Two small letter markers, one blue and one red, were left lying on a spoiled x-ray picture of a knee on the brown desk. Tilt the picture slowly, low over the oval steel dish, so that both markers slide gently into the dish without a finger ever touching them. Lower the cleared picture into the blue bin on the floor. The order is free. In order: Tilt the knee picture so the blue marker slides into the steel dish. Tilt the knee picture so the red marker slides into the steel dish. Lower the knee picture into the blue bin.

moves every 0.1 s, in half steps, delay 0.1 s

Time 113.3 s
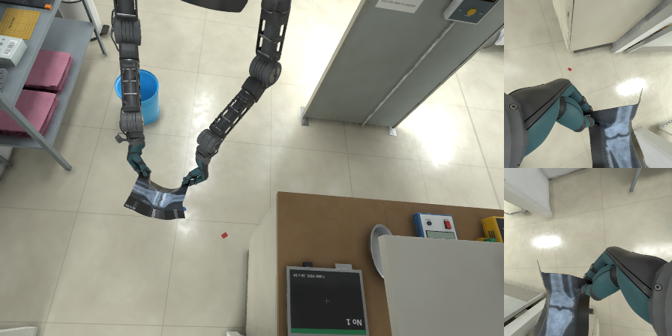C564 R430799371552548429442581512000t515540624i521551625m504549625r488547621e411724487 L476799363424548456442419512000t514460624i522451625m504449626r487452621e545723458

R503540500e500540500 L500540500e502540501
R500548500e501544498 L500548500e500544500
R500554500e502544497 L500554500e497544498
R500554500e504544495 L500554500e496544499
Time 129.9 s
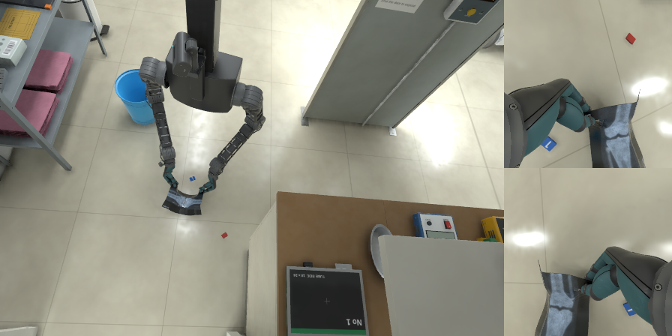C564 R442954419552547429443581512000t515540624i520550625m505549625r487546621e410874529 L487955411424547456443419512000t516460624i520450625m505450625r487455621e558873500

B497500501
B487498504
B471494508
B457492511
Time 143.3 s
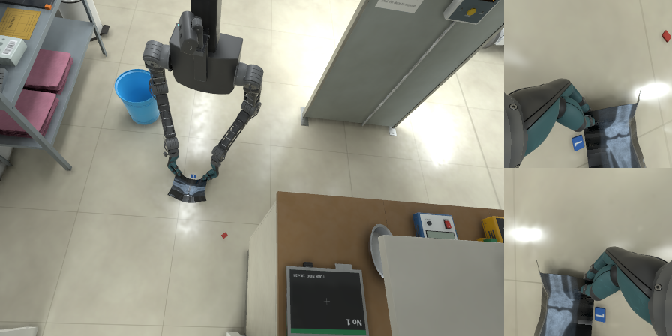C564 R445963442556547432442581509000t516540624i522550625m505549625r488547622e412876549 L491964437426548452442419509000t515460624i520450625m503449625r488452621e554875529

R503448520e488490536 L504448518
R506448529e492488544 L506446529
R508454543e494484551 L508456543
R510466553e496480555 L510466553
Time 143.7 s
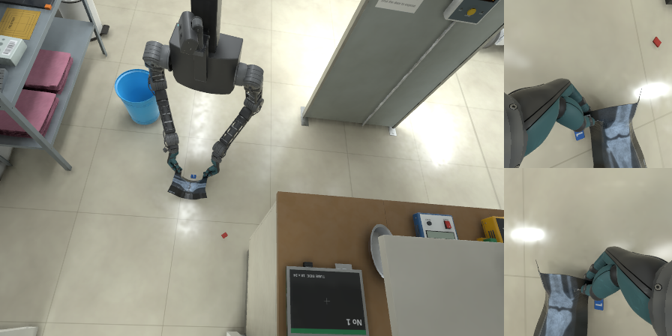C564 R446954445556547432442581509000t516540624i522550625m505549625r488547622e410874555 L492954440426548452442419509000t515460624i520450625m503449625r488452621e557874534

R510480560e501478556 L510480560
R512494561e504478551 L510494563
R512508561e508480546 L512508561
R512520557e511482538 L510522557
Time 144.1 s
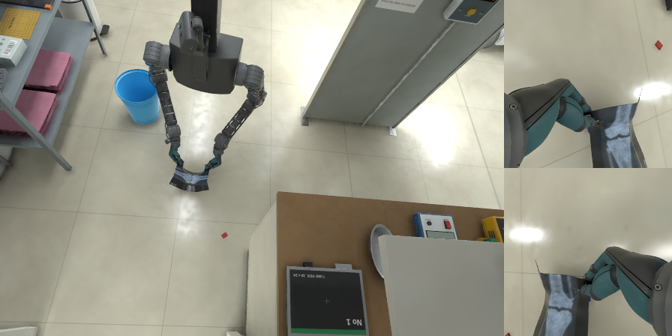C564 R448949459556547432442581509000t516540624i522550625m505549625r488547622e411869568 L494950453426548452442419509000t515460624i520450625m503449625r488452621e561868547

R508536549e514490525 L510536547
R507548538e514496511 L507548538
R503552522e515504496 L503552522
R503552510e515508486 L500552510t502474488r500499501
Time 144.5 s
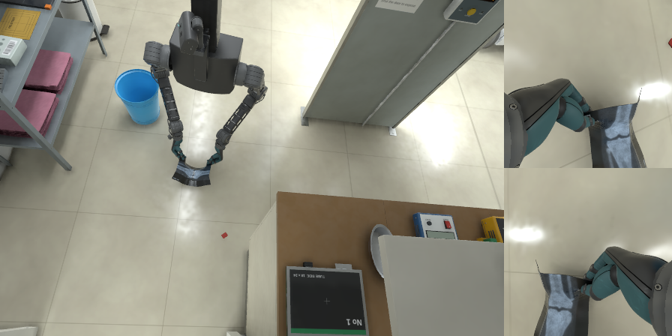C564 R450956468556547432442581509000t516540624i522550625m505549625r488547622e413867571 L496956462426548452442419509000t515460624i520450625m503449625r488452621e561867550

R500546500e513510482 L500544500
R500536497e510510483 L500536497
R500524497e507506488 L500524497r500501499
R500514500e504504491 L500516500
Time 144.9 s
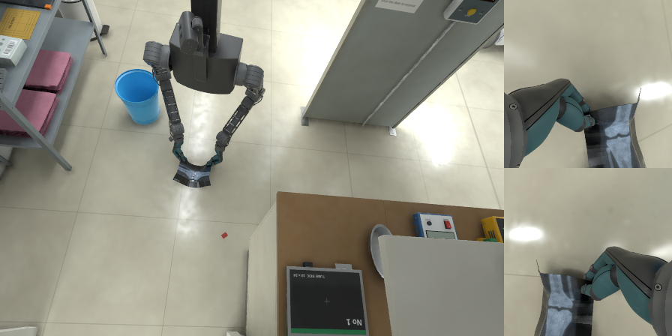C564 R450965469556547432442581509000t516540624i522550625m505549625r488547622e415869568 L496965463426547452442419509000t515460624i520450625m503449625r488451622e557868548

R500506500e501502496
Re501502498
R500500500 Lr500499500
hold
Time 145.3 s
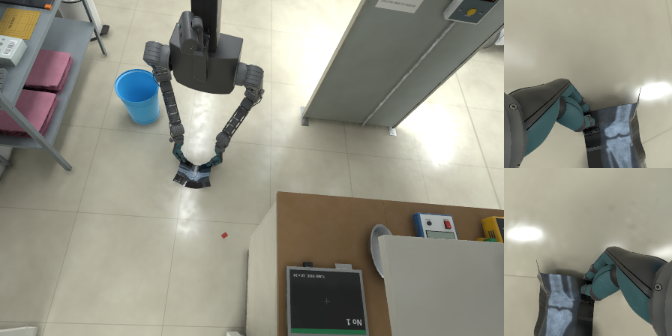C564 R450967469556547432442581509000t516540624i522550625m505549625r488547622e416870567 L496967463426548452442419509000t515460624i520450625m503449625r487452621e556869547

Rt501518493i497485493m500495498 Lt501480492i499515493m501506496
Rt500506498i499495498m500498499r500499500 Lt500493498i500505498m500502499r500501500
Rt500499500i500501500m500501500r500501500 Lt500501500i500499500m500499500r500499500
Rt499498500i498504501m500503500r500504500 Lt500503500i500497500m500497500r500497500
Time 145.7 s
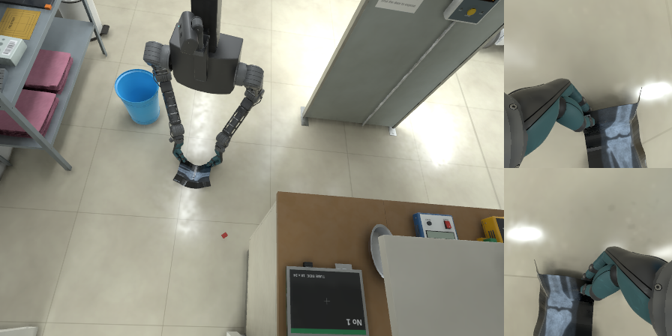C564 R450967469556547432442581509000t516538624i524550625m505550626r488548622e416870567 L496967463426548452442419509000t515461624i521450625m503449625r487451621e557869547

Rt499496499i500506500m500506500r501503499 Lt500505500i500495500m500495500r500497499
Rt499491500i500509499m500512500r500511500 Lt500510500i500487500m500489500r500487501
Rt499493500i499511500m499510500r500508500 Lt500508500m500491500r500489501
Rt500497501i498507500r499507500 Lt500503500i500493500
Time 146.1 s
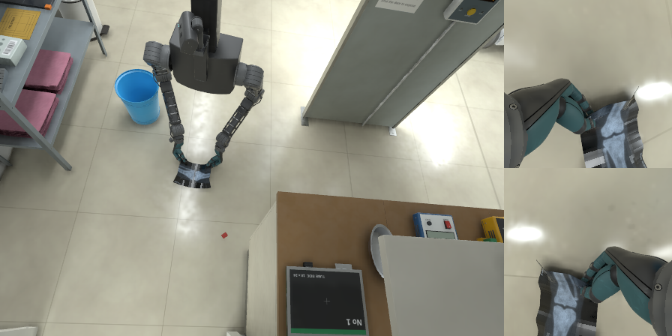C564 R450967469556547432442581509007t515534624i523555625m505556625r489552621e416870567 L496967463426548452442419509007t515466624i521444626m503444625r487447621e557869547

Rr499506500 Lt500499500i500499500r500497500
Rt500502500
hold
R499500502
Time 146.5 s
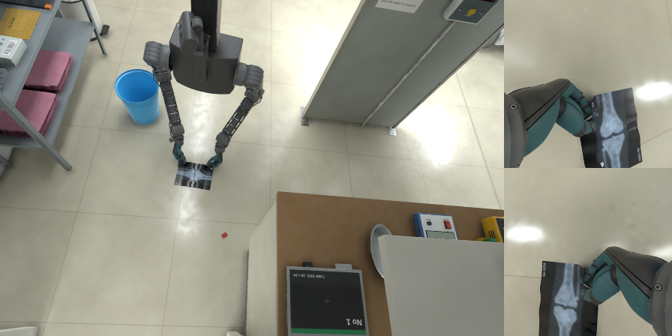C564 R450967469556547432442581509016t515531624i521562625m504562626r487562622e416870567 L496967463426548452442419509017t515469624i521438626m503438625r487438622e557869547

L502500501
hold
L502498501m501500500
R498498503 L504496501
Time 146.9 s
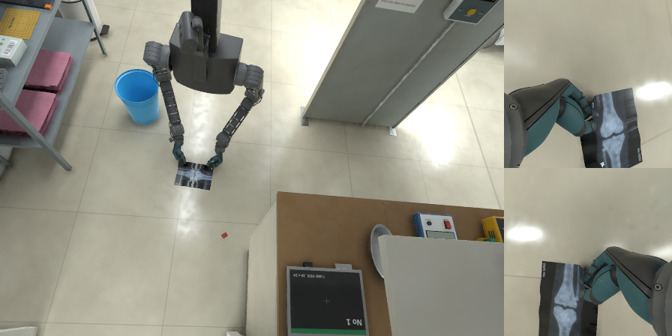C564 R450967469556547432442581509016t515532624i521562625m504562626r487562622e416870567 L496967464426548452442419509016t515469624i521438626m503437625r487438622e557869547

R495494506 L508496503
R490490513 L513490510
R483484520 L521484516
R478480526 L527480520
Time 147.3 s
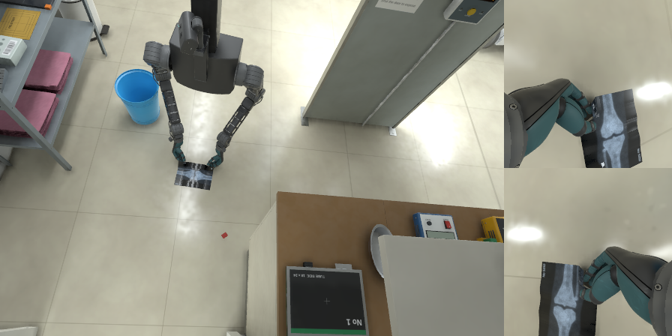C564 R449966470556547432442581509016t515532624i521562625m504562626r487562622e414868570 L498966465426548452442419509016t515469624i521438626m504437625r487438622e559867549

R476476532 L532478521
R476476532e492476537 L533476522
R474476531 L533476522e519474532
R478478526e498476533 L532478521e514476531
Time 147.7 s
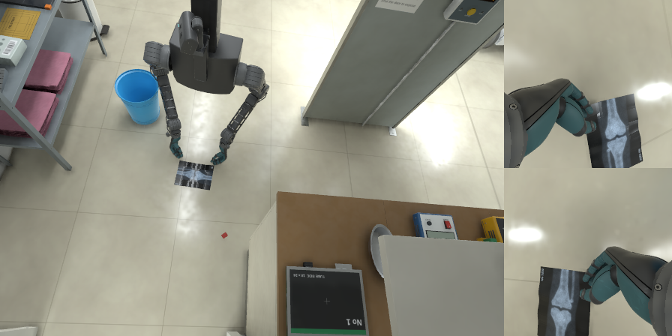C564 R444961477556547432442581509016t515532624i521562625m504562626r487562622e411863577 L505961469426548452442419509016t515469624i521438626m504437625r487438622e565863554

R480482523e503480530 L525482516e516480522
R485486516 L517486510e516486512
R493490510 L512490507e510490507
R495496504 L506496502e505496504
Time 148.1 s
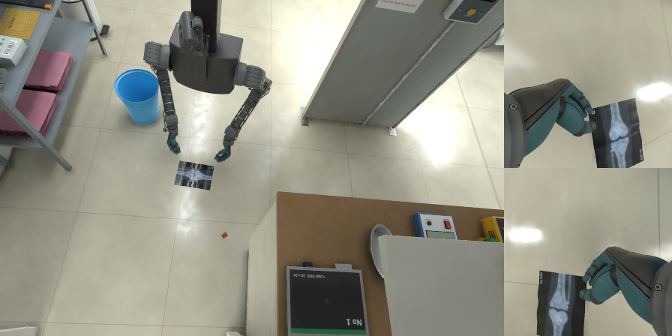C564 R441958481556547432442581509016t515532624i521562625m504562626r487562622e411861581 L509958472426548452442419509016t515469624i521438626m504437625r487438622e568860557

Le502500501
hold
hold
R509498492502496501500
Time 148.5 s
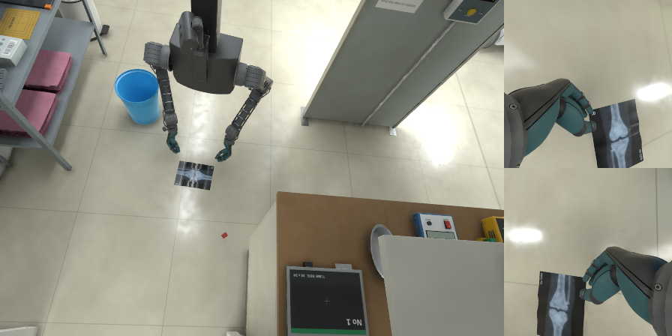C564 R440957482556547432442581509016t515532624i521562625m504562626r487562622e411860582 L510957472426548452442419509016t515469624i521438626m504437625r487438622e568859558

R516494482503488502500
R530488467506474505500
R540482460510460507500
R550478457510446510500
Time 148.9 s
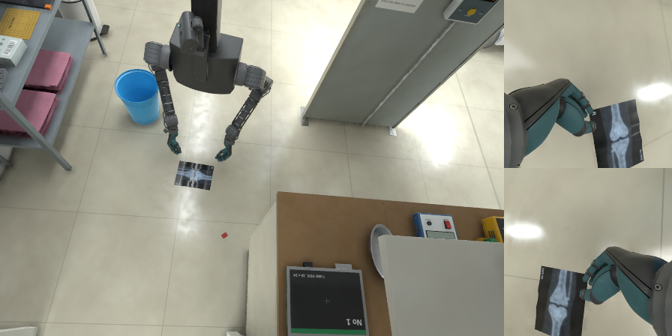C564 R445956478562551441439579504016t515532624i521562625m504562626r487563622e404864575 L510957473426548452442419509016t515469624i521438626m504437625r487438622e568859558

R556476462508436509500
R556476475508430509500e426520405
R552476484507428508500e435514404
R543478492502426507500e445508409
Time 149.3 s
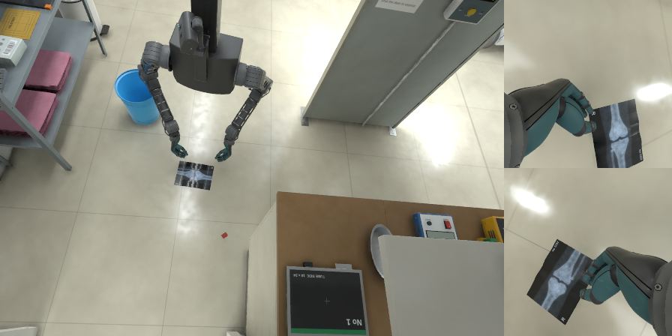C564 R456951472577559476437575481016t515532624i521562625m504562626r487562622e390868557 L510957472426548452442419509016t515469624i521438626m504437625r487438622e568859558

R538480496501426506500e456504415
R533484500498428503500e464500418
R530486500496428502500
R523488500493428500500
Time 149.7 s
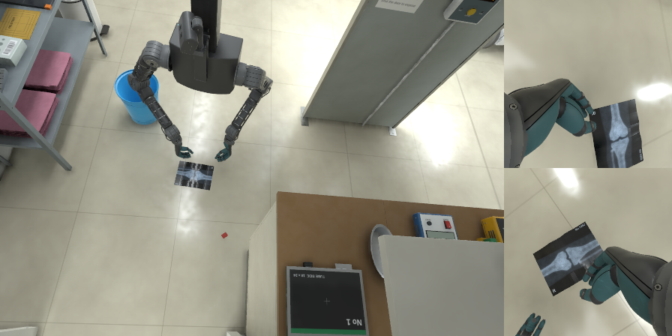C564 R464948473577562516452573452016t515532624i521562625m504562626r487562622e383868541 L510957472426548452442419509016t515469624i521438626m504437625r487438622e568859558

R518490499491428498500
R512492497488428496500
R508494496486428495500
R506498492482430494500
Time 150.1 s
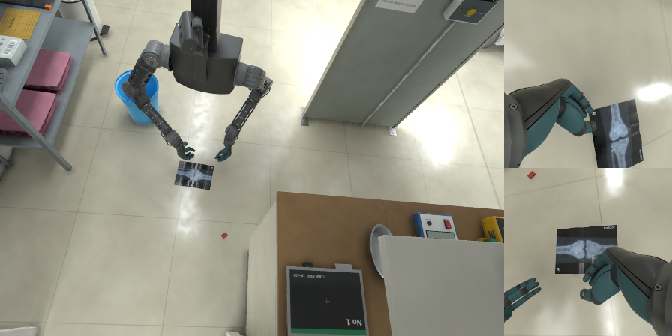C564 R467946474560564548483569429016t515532624i521562625m504562626r487563622e380867528 L510957472426548452442419509016t515469624i521438626m504437625r487438622e568859558

R506502489480432493500
R504506485477432490500
R502508481476432489500
R502512477471434488500
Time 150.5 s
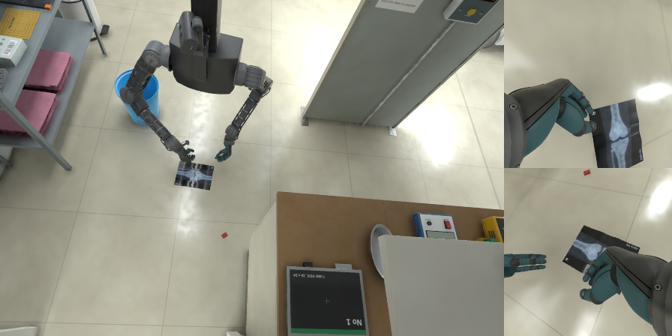C564 R467946472539568561518560422016t515532624i521562625m504562626r487563622e380866519 L510957472426548452442419509016t515469624i521438626m504437625r487438622e568859558

R503516472470436487500
R501522468467436488500
R502526464465438486500
R504530461462440487500
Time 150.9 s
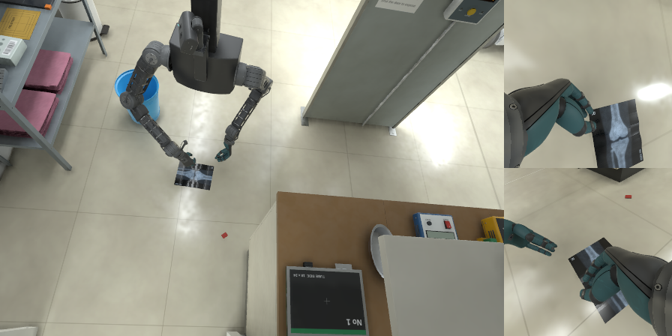C564 R466950467517579559558541429016t515532624i521562625m504562626r487563622e382865510 L510957472426548452442419509016t515469624i521438626m504437625r487438622e568859558

R507532460458442486500
R508536459454444488500
R511540458453446490500
R513542460456450492500
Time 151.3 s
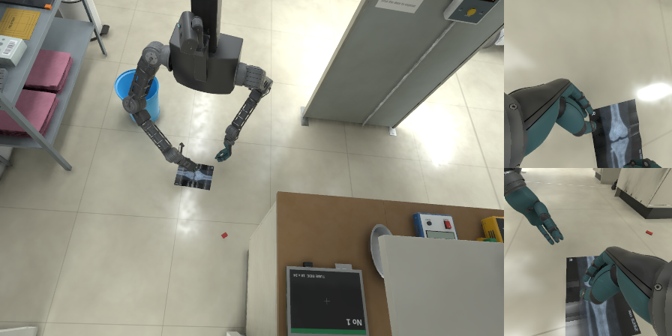C564 R467957457504592538586517452016t515532624i521562625m504562626r487563622e387866504 L510957472426548452442419509016t515469624i521438626m504437625r487438622e568859558

R515540464458454493500
R512534471464462495500
R510528480470472497500
R507520488478482499500e517502490
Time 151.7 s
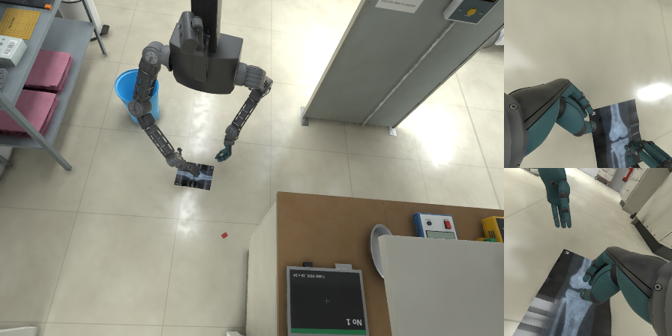C564 R469966448500600508598502481016t515532624i521562625m504562626r487563622e396867500 L510957472426548452442419509016t515469624i521438626m504437625r487438622e568859558

R505514494487488500500e510500493
hold
hold
R500500500
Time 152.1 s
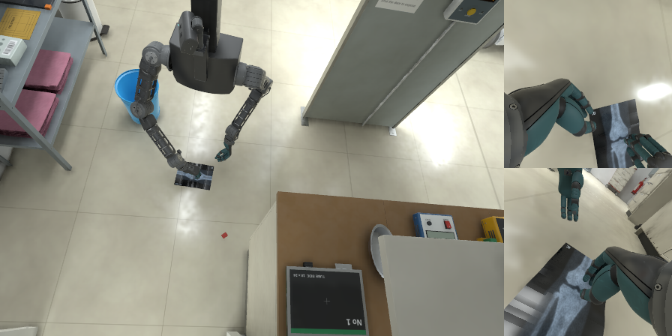C564 R470969446500600500599500488016t515532624i521562625m504562626r487563622e397867499 L510957472426548452442419509016t515469624i521438626m504437625r487438622e568859558

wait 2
Rt500492502i500511501m499504500r500501500
Rt499471502i501534499m499518501r500512501
Rt499449494i500554490m499547495r499530500
Rt499446485i500554482m500559485r500556489
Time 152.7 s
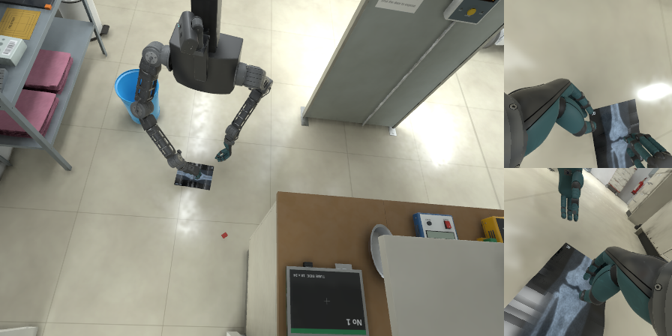C564 R470969447500600500599500488033t515523626i521574627m504567626r487565622e397868499 L510957472426548452442419509016t515469624i521438626m504437625r487438622e568859558

Rt500458481m501545485r501552485
Ri500518489r501535485
Rt501491492i500506495m500511493r501514492
Rt501497496r500508494
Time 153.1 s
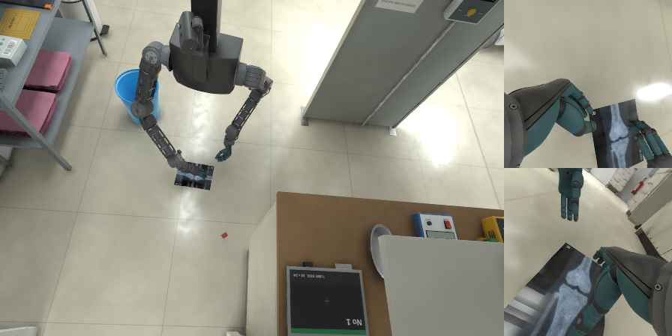C564 R470969447500600500599500488096t514466609i521628608m504625612r488625609e397868499 L510957472426548452442419509016t515469624i521438626m504437625r487438622e568859558

Rm500504497
R500504500
R500510500
R500522500500498497500
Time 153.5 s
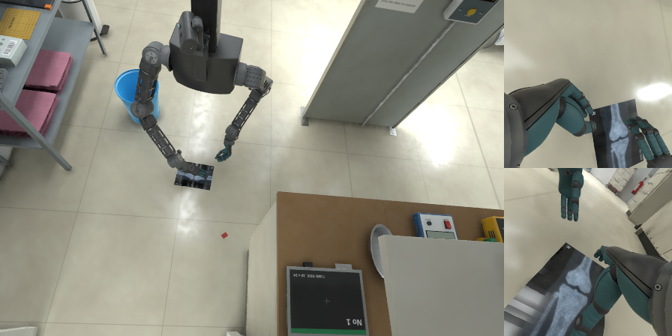C564 R470969447500600500599500488096t515464606i521629607m504630608r488631604e397868499 L510957472426548452442419509016t515469624i521438626m504437625r487438622e568859558

R500532500
R500536500500500497500
R501534498500500497500
R501526498
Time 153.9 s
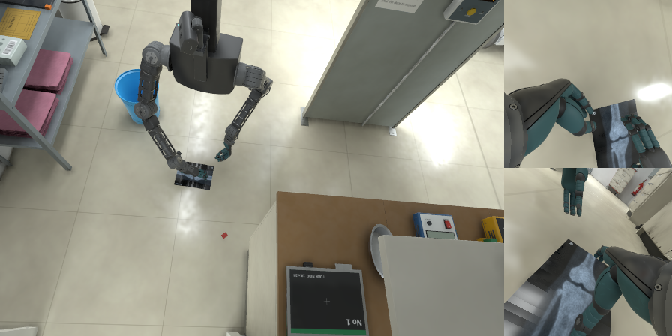C564 R470975447501600500599499489096t515464606i521629607m504630608r488631604e403869499 L510957472426548452442419509016t515469624i521438626m504437625r487438622e568859558

R502516501498500499500
R500508500
hold
hold
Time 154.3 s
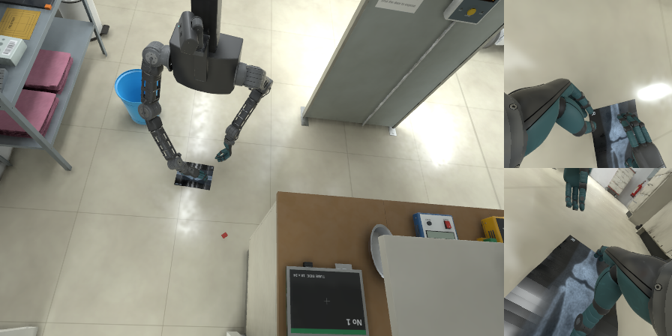C564 R471979447502600499599498489096t515464606i521629607m504630608r488631604e407870499 L510957472426548452442419509016t515469624i521438626m504437625r487438622e568859558

hold
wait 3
R500504500
R500506500
hold
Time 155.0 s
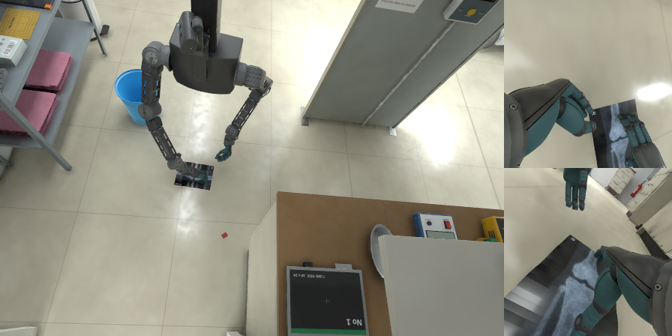C564 R470979446502600500599498489096t515464606i521629607m504630608r488631604e408870499 L510957472426548452442419509016t515469624i521438626m504437625r487438622e568859558

R500504500
R500506500
R500506500
R500504500
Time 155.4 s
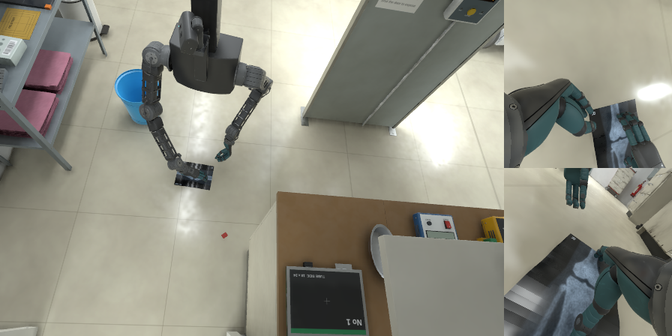C564 R470980446502600500599498489096t515464606i521629607m504630608r488631604e409870499 L510957472426548452442419509016t515469624i521438626m504437625r487438622e568859558

R500504500
R500504500
R500504500
R500506500
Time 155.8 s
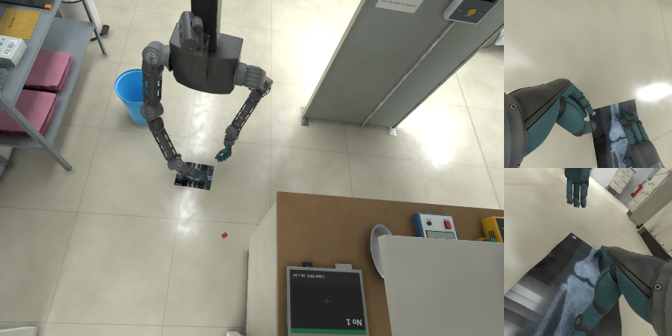C564 R471981447502600500599498489096t515464606i521629607m504630608r488631604e410870499 L510957472426548452442419509016t515469624i521438626m504437625r487438622e568859558

R500506500
R500498500t500501501
Rt500501502
hold
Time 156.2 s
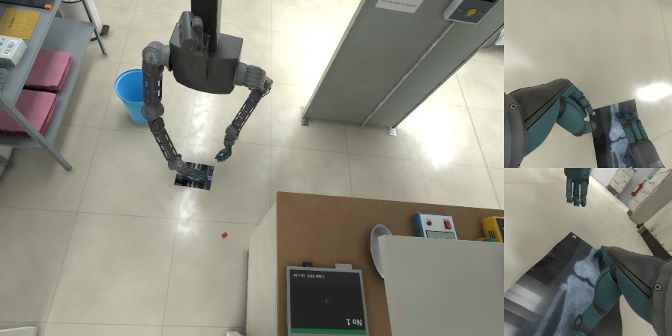C564 R471981446502600500599498489096t515463605i521629607m504631608r488631604e411870499 L510957472426548452442419509016t515469624i521438626m504437625r487438622e568859558

hold
Rt499501501
hold
R499502502
R500502500500500500500
R500502500
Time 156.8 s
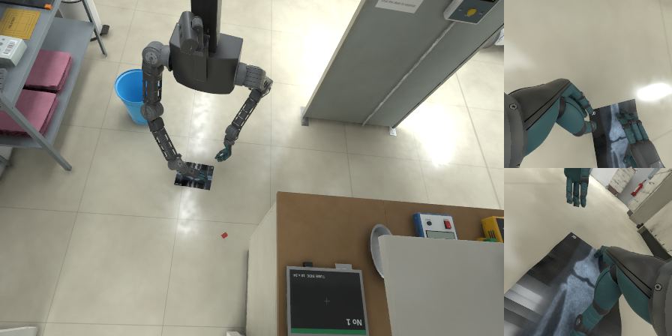C564 R470981446502600500599498489096t515463606i521629607m504631608r488631604e410870499 L510957472426548452442419509016t515469624i521438626m504437625r487438622e568859558

R500502500
R499502502500498500500
hold
hold
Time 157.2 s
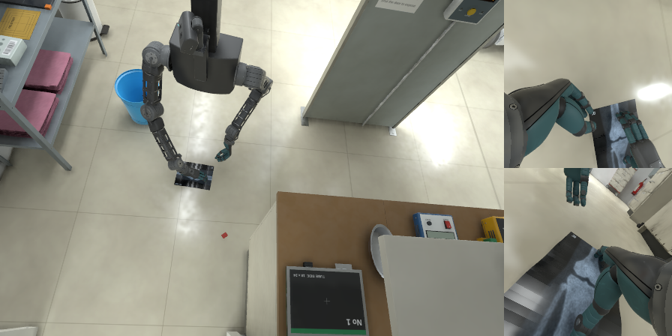C564 R470981446501600500599499489096t515464606i521629607m504631608r488631604e411870498 L510957472426548452442419509016t515469624i521438626m504437625r487438622e568859558

Rt499507506i500491508m500490508r500490508
R499500502t500513510i500488510m500487510r500488510
R499500502500500500500i500489509m500487510r500489509
R498504503t500511508i500494504m500487509r500496503
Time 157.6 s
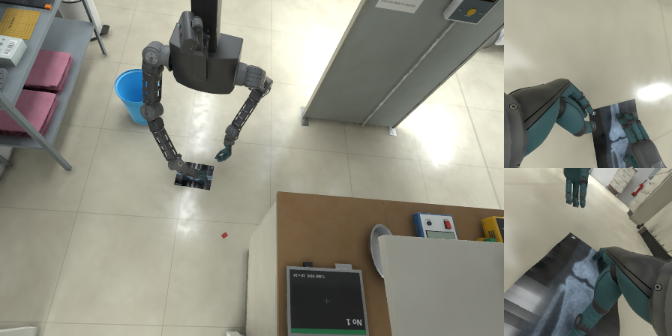C564 R471980446502600499599498490096t515467610i521622614m504627613r488622612e410870498 L510957472426548452442419509016t515469624i521438626m504437625r487438622e568859558

R494504505i500494504m500492505r500496503
R495504506t500509506m499491505r500496503
R495504506t500506504i500497501m499494501
R498502506t500509504i500491503m500490503
